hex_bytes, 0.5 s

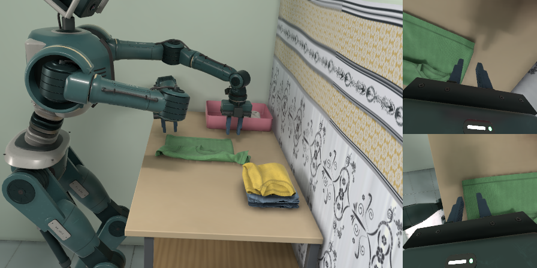R -85 589 1537, 7 92 38, 99 -10 8, 30. L 157 586 1538, -3 100 7, 99 2 11, 30. Base. Camera 646, 2 37 93, 100 -6 0

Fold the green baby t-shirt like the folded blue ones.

88181389880D7E2908B918B67BD85F8518268F7BA0800800800
